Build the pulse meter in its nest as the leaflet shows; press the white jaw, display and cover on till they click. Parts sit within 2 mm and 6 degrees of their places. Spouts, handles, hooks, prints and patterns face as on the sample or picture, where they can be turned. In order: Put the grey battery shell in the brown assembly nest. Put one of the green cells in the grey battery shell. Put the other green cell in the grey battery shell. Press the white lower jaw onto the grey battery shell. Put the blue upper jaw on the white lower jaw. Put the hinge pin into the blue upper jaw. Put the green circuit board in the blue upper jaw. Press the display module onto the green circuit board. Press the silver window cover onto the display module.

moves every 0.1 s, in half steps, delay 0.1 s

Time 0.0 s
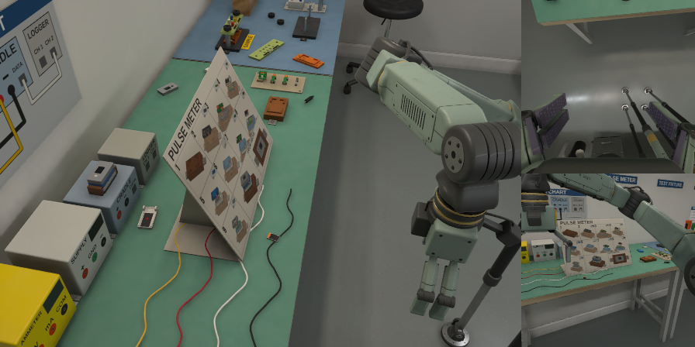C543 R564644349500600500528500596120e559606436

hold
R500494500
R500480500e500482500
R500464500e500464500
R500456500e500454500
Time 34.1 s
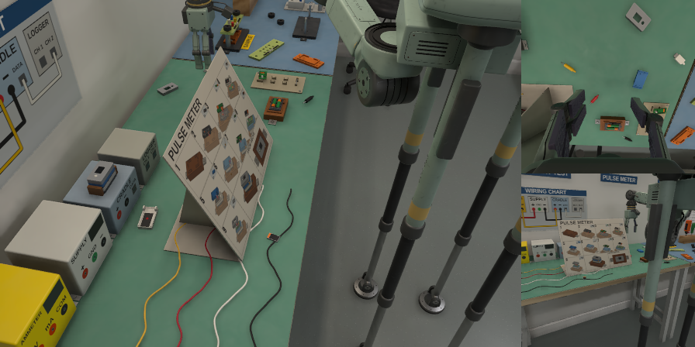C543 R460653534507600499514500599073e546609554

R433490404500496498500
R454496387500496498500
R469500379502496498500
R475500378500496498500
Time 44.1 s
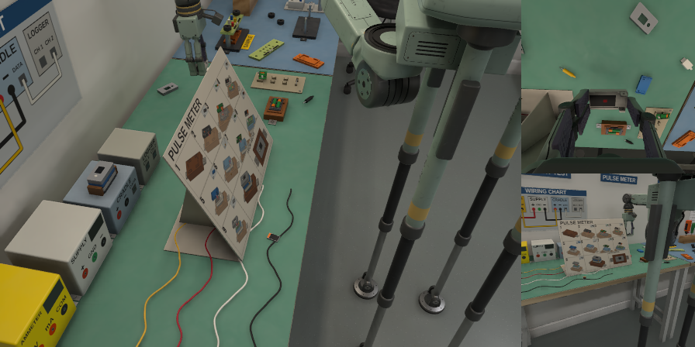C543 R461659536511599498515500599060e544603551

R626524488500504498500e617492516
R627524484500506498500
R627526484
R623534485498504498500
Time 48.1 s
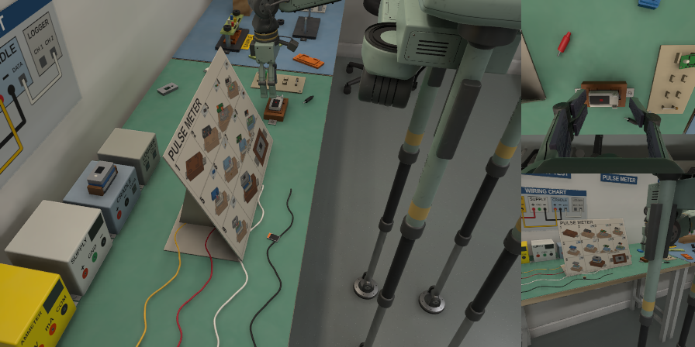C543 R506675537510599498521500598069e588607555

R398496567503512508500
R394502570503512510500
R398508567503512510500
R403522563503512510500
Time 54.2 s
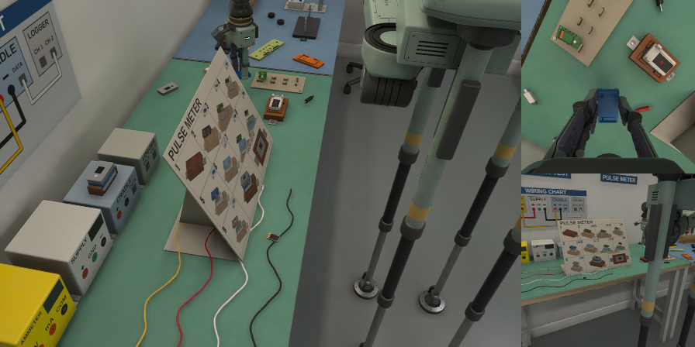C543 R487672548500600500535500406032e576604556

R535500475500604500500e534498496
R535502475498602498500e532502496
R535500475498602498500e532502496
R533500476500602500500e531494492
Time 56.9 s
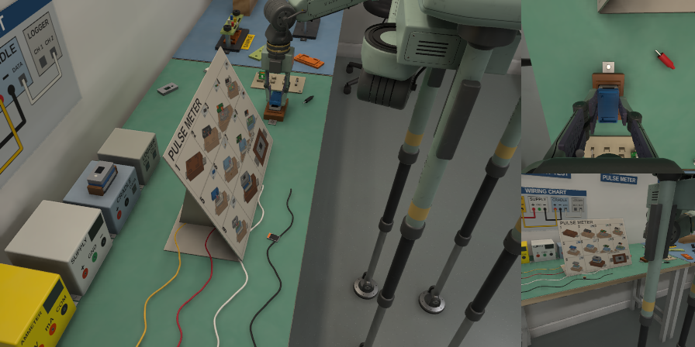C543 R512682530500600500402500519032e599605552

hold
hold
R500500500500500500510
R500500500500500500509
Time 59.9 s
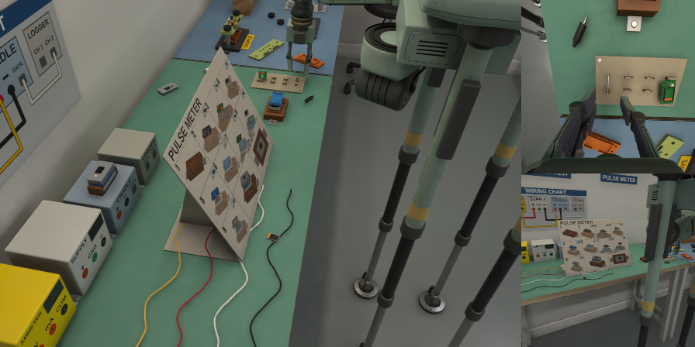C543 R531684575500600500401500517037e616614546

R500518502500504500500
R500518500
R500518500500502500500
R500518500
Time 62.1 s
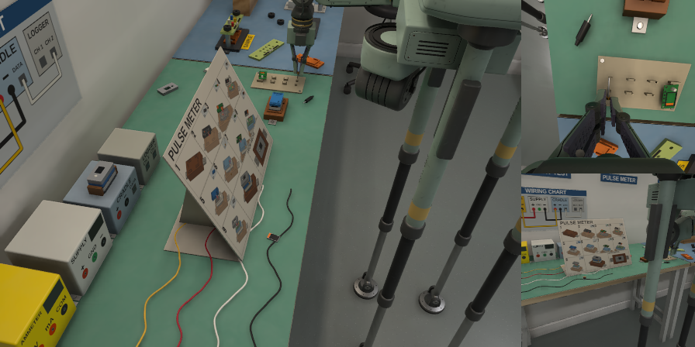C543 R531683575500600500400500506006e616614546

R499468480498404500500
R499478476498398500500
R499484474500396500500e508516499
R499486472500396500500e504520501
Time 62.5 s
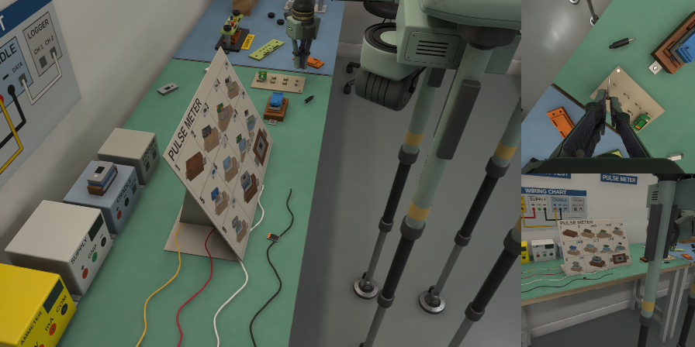C543 R531677570500600500419500441006e618614545

R498488470500394500500
R498492470500396500500
R498494470500398500500
R500496468500394500500
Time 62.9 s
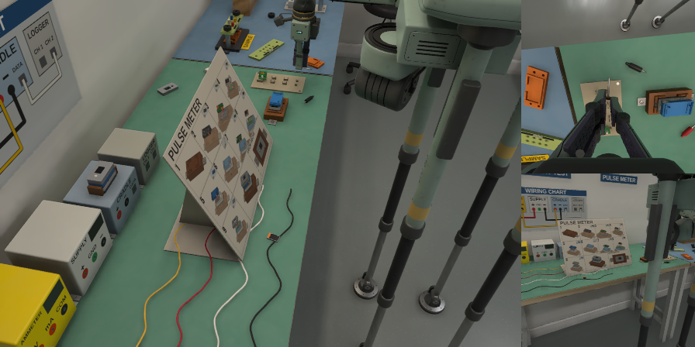C543 R531674565499600500471500404006e619617545

R500498466500394500500
R498500466500394500500
R498500468500396498500
R498500468500396498500
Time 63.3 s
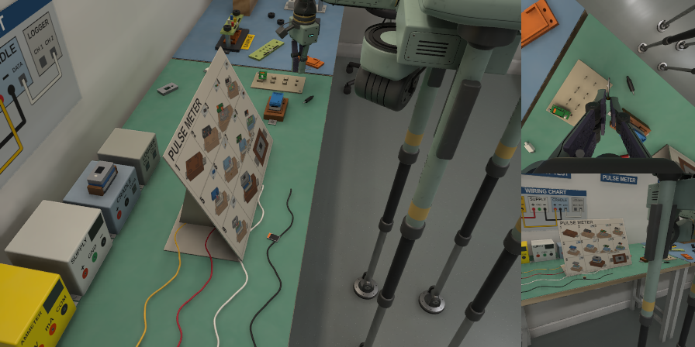C543 R530674557499600500552501415006e620621545

R498500468498394500500
R498500468498398500500
R498500468500396500500
R500502468500396500500e502490498
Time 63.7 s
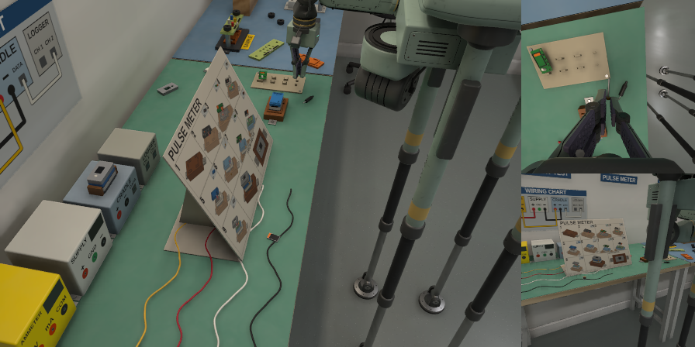C543 R530674551500600500596500473006e620625546

R500502468500396500500e500488498
R500502470500398500500e498502500
R498506468500394500500
R498508468500394500500
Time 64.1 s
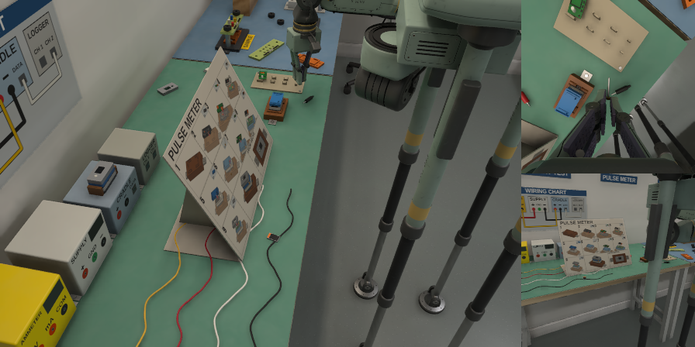C543 R530674544500600500589500545006e620625546

R498508468500394500500e496492500
R498516466498402500500e498488500
R500526466500410500500e498508502
R499532474500442500500e500524504
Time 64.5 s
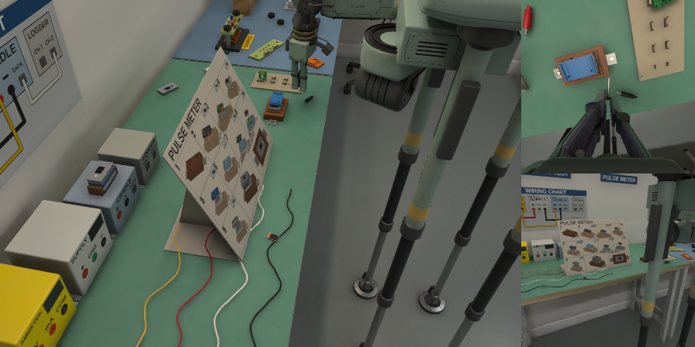C543 R530677537500600499537501593006e619626546

R500534486500474500500
R500522496
R500506500
hold
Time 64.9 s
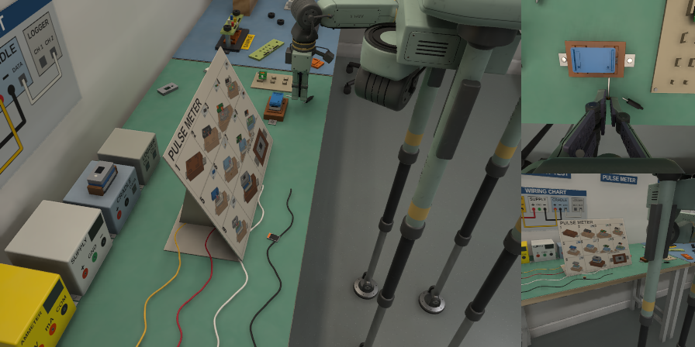C543 R529682535500600500519500598006e619630547

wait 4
R500502500
R496506502
R494506503500498502500
R490504503500496502500
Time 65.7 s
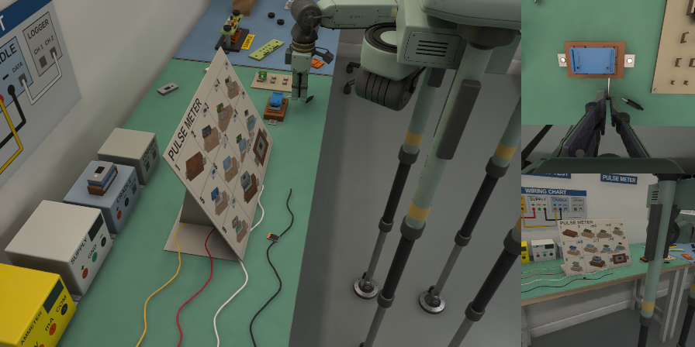C543 R529683535500600499519501598006e619630547

R490502503
R488500503500498502500
R488500503500498502500
R488500501
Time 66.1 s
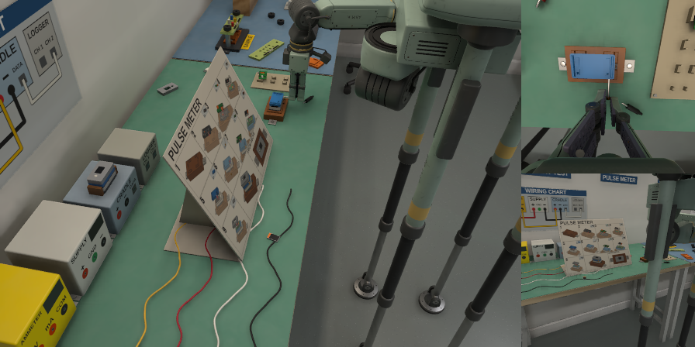C543 R527683535499600500517501599006e617631547

R490500501
R490500501
R492500503
hold
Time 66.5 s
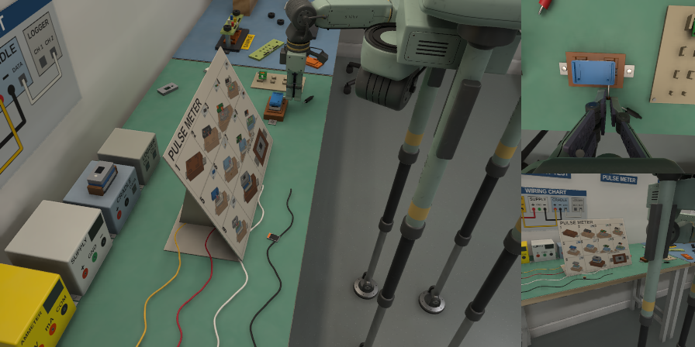C543 R525683536498600500516501599006e615631549

R498500500
hold
hold
R500500500500498500510
R500500500500498500508
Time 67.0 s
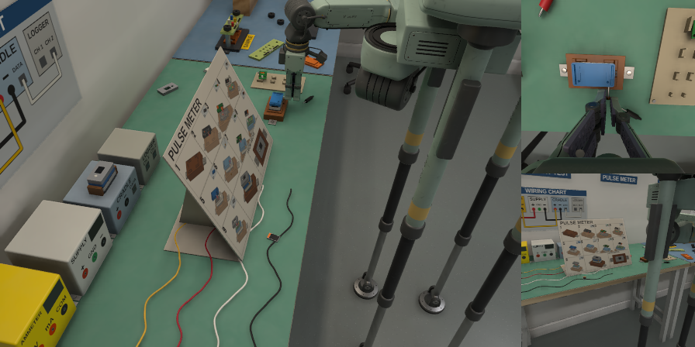C543 R524683536498600500516501599006e615631549

hold
hold
R506500499
R516500496
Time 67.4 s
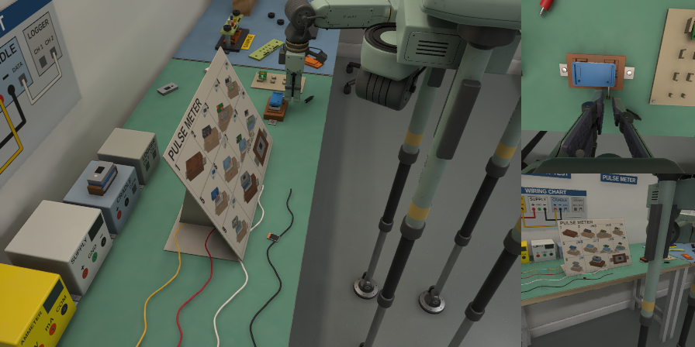C543 R524684536498600500515501599014e615631549

R526500495
R528500495
R523500503502502500500
R516500516502506498500
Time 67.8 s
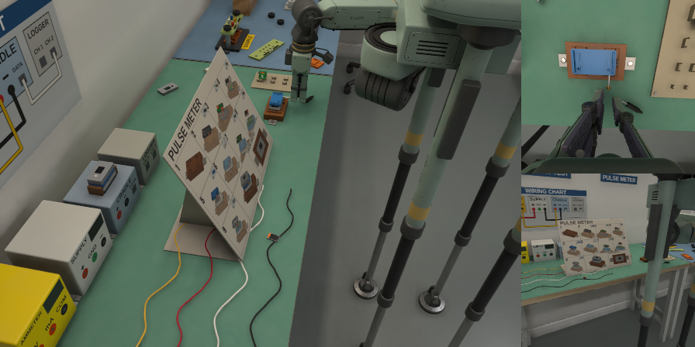C543 R529684535498600500516500599014e619631546

R506498519501506496500
R496500513
R493500505
R494500501
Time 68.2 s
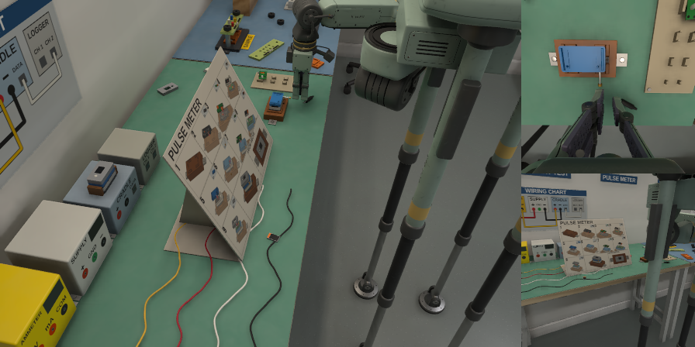C543 R530683538500600501519499598014e620630546

hold
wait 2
R498500500
R494500501
R492500503
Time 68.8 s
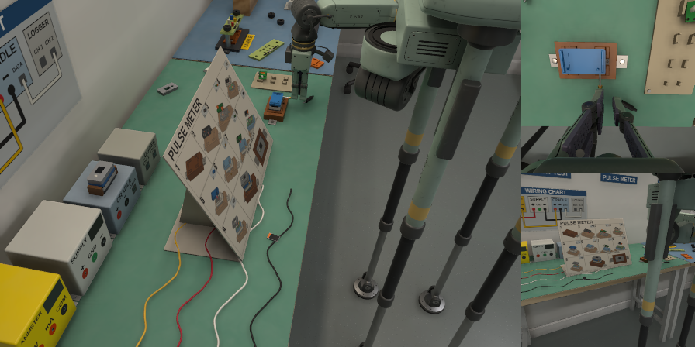C543 R529683538500600501519499598014e619630546

R490500503
R490500501
R488500501
R488500501
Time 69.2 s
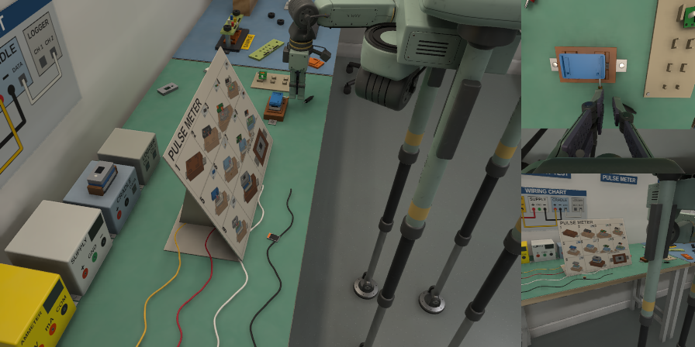C543 R528683538500600501519499598014e617630548

R490500503
R490500501
R490500501
R492500501
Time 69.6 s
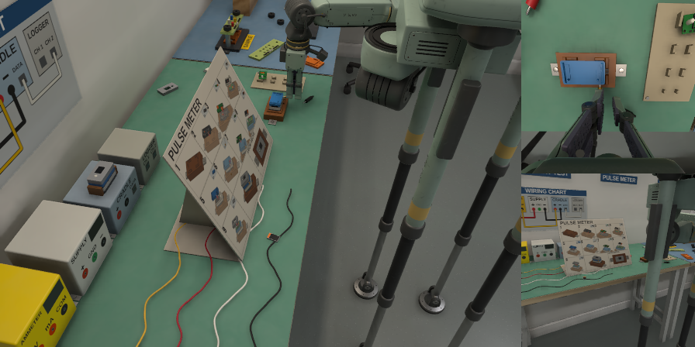C543 R525683539500600501519499598014e615630549

hold
hold
hold
R504500500500500500516
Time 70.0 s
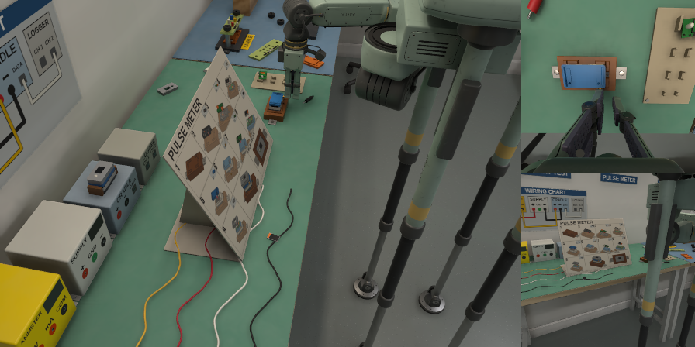C543 R524683539500600501519499598014e614629549

R506496499
R506486499
R500472504500504500500
R486456520500518500500
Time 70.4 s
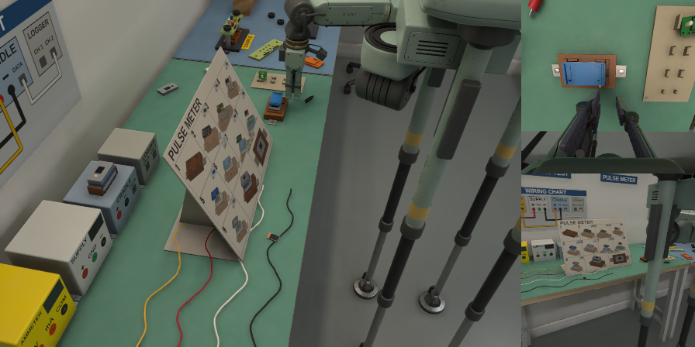C543 R525682539500600501519499598029e615629549

R475448539498538500500
R461460561498564500500
R453478574500584500500
R448490581500594500500
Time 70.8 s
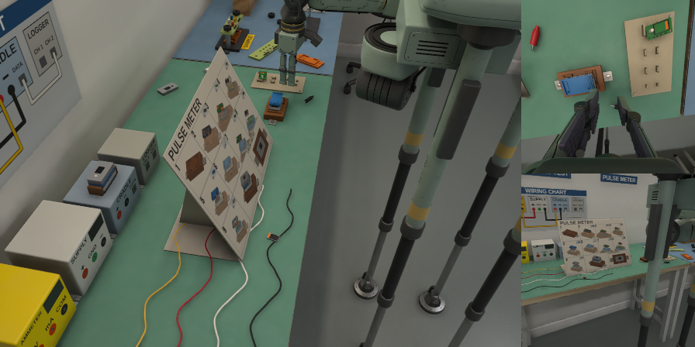C543 R521673546500600500544500590030e610623551

R446498581502598502500
R448504583502600502500
R448512583502598500500
R453526574500584500500
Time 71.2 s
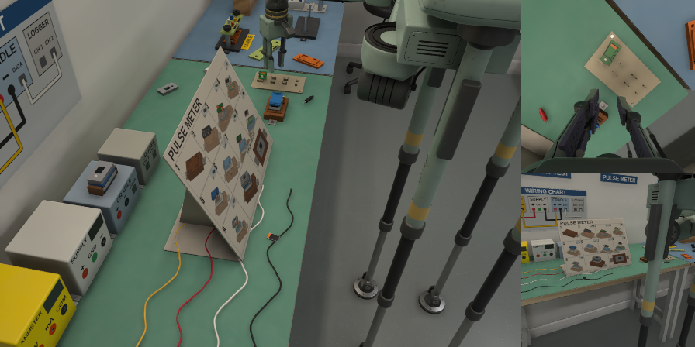C543 R510672563500600500591500542030e599618555

R461540559500568502500
R478544535502538502500
R492536515
R498522502502502500500
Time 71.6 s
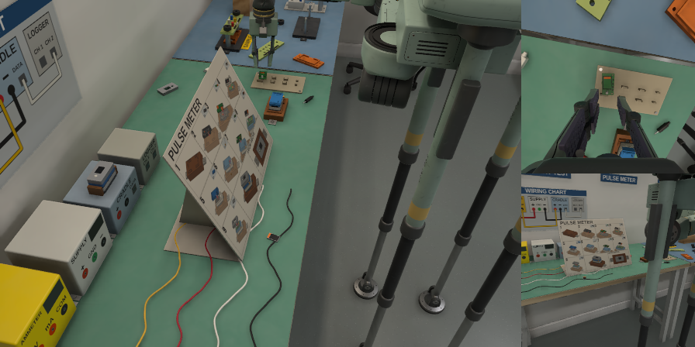C543 R502679575500600499600500496030e591620557

R500508500
hold
hold
hold
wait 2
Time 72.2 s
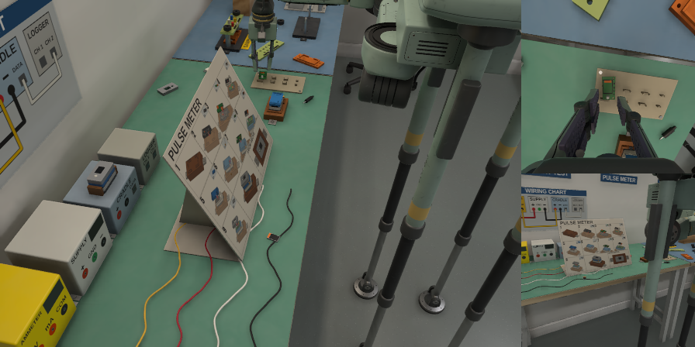C543 R502681576500600500600500495030e590621558

hold
R500508500500500500485
R498514502
R498518502
R500518502500498500500
R500516500
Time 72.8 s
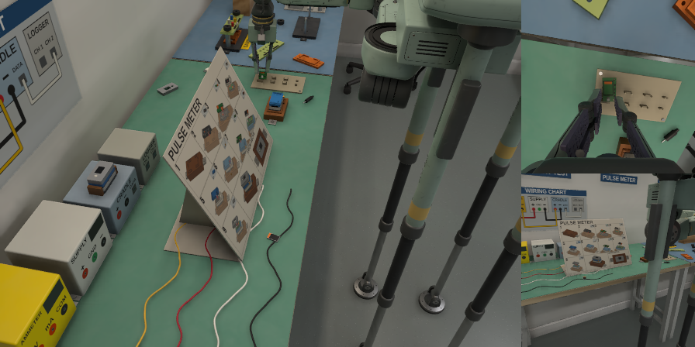C543 R502684576500600500600500495017e590622558

R500516500
R500518500
R500516500
R500510500
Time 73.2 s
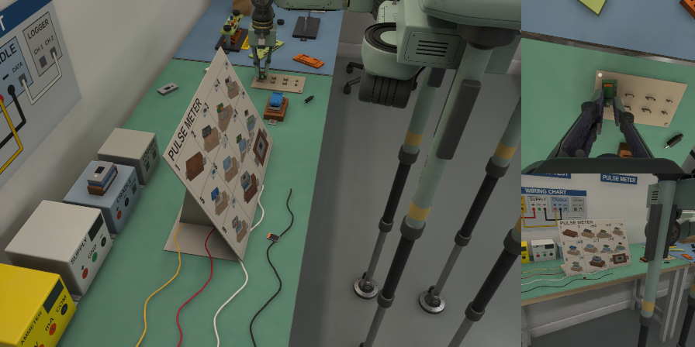C543 R502687576500600500600500496015e590624558

hold
hold
R500500500500500500492
hold
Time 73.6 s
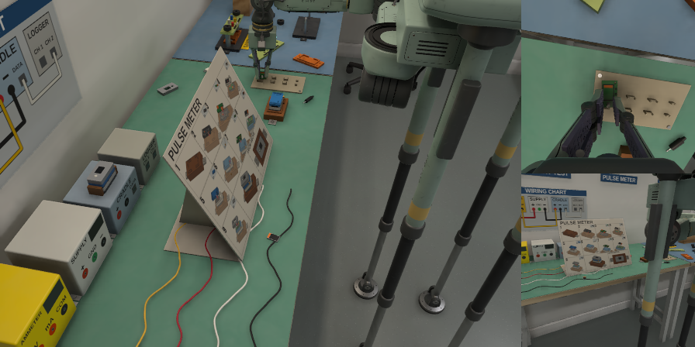C543 R502688576500600500600500496015e590625558

hold
hold
R500500500500500500497
hold
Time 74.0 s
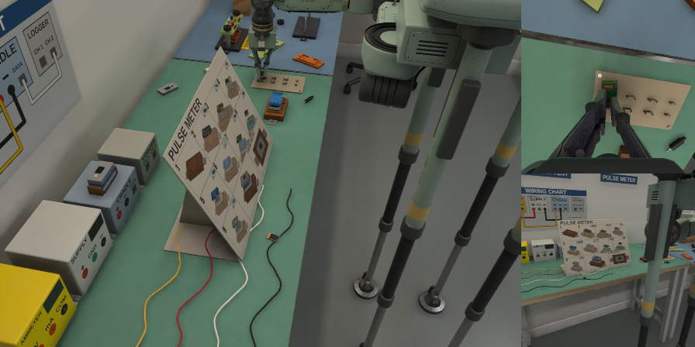C543 R502689576500600500600500496006e590625558

hold
R500486500
R500470498
R503446492500502500500
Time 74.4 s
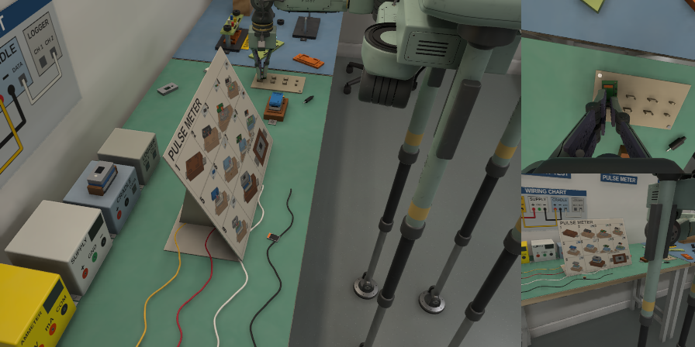C543 R502688576500600500600500496005e590624558

R505430477500504500500
R512426450500506500500
R516438419500510500500
R522462399500512500500
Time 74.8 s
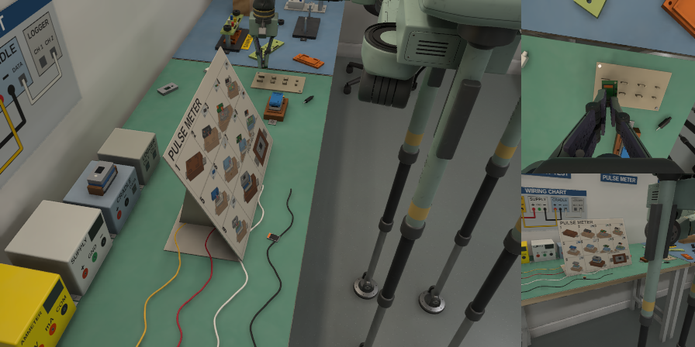C543 R503675571500600500600500493005e592617557

R523486390498510500500
R524498386498510500500
R524504386498510500500
R523510394498510498500
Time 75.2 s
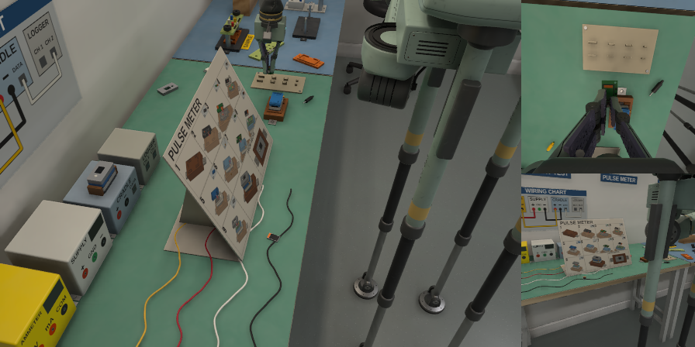C543 R507670549499600501599501486005e598613554

R519516413498508498500
R511522444
R506526469
R501518490
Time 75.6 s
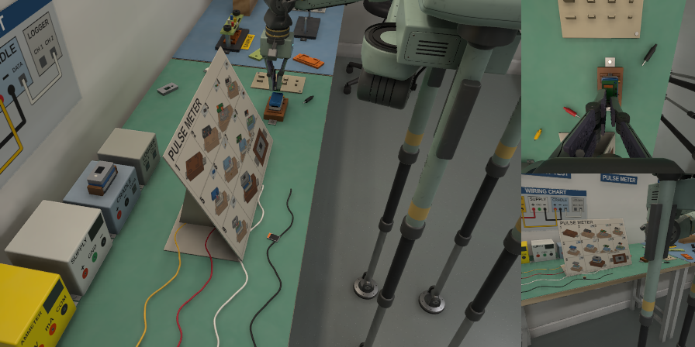C543 R511673531500600501598500480005e599611553

hold
R500500500
hold
hold
hold
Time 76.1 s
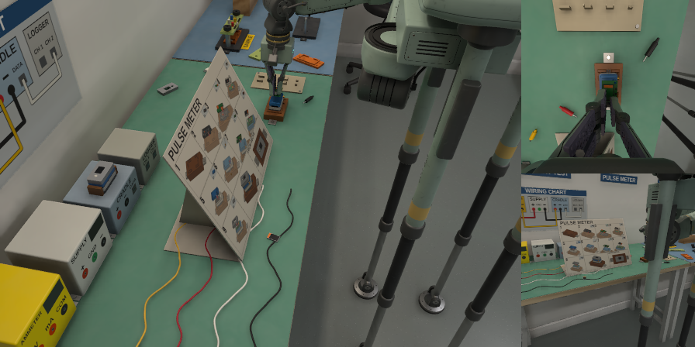C543 R512675530500600500598500480005e599612554

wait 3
R498510500
R496520500
R498524498
R498518500
